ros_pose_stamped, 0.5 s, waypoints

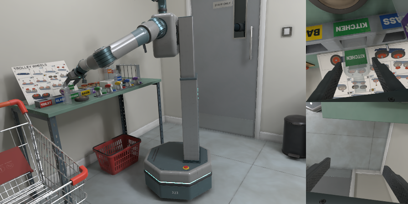R 297 -594 1102, -10 -17 -98, 86 -51 0, 126. L 737 262 944, 75 -36 -55, 43 90 0, 72. Base. Camera -223 1755 1222, 21 -94 -26, -98 -20 -8
right_pose: {position: {x: 0.2972, y: -0.5936, z: 1.1023}, orientation: {x: 0.863, y: 0.495, z: -0.085, w: 0.048}}
right_gripper: {position: 0.1264}
left_pose: {position: {x: 0.7366, y: 0.2622, z: 0.9444}, orientation: {x: 0.194, y: 0.859, z: -0.102, w: 0.463}}
left_gripper: {position: 0.0721}
base: {forward: 0.0000, left: 0.0000, turn_left: 0.000}

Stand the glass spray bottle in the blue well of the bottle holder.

right_pose: {position: {x: 0.2975, y: -0.5934, z: 1.1024}, orientation: {x: 0.863, y: 0.495, z: -0.085, w: 0.048}}
left_pose: {position: {x: 0.7370, y: 0.2620, z: 0.9555}, orientation: {x: 0.194, y: 0.859, z: -0.102, w: 0.463}}
left_gripper: {position: 0.0737}
base: {forward: -0.0001, left: -0.0001, turn_left: 0.000}
